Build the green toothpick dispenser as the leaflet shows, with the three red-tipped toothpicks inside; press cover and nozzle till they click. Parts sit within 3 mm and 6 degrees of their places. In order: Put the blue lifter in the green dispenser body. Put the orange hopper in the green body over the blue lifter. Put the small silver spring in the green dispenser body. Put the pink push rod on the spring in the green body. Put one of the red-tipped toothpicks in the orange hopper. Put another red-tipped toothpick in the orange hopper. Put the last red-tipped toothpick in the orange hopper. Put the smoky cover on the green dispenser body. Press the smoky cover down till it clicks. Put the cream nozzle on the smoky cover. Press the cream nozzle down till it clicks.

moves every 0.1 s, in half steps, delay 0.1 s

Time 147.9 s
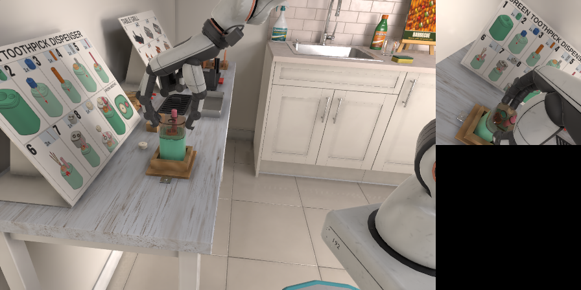C529 R476566399495600500401495509057t522526677i534604678m509605678r486561580l469559573e592463349

Rt500492500i500508500m500508500r500499502l500500503
Rt500494500i500508500r500497509l500498505
Rm500505500r500499507l501496506
Rr500499504l501498506
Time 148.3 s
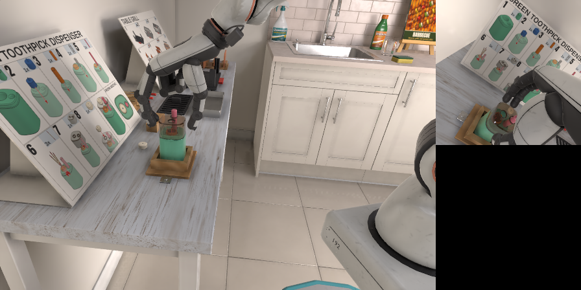C529 R476566399495600500401495509071t521520677i534612678m509612678r486558586l469557577e592463349

Rr500500503l500500504
Rl500501504
R501492499r500500503
R501480499r500500503l501500502
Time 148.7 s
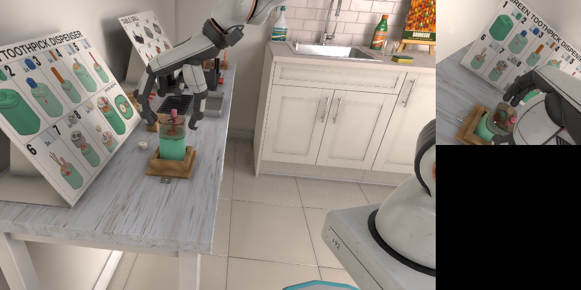C529 R476566399495600500401495509072t521519677i534613678m509613678r486558590l469556583e593463349

R500470500r500500503
R500464500t500501500r500499502l501499501
R501464499r500499502
R500468500
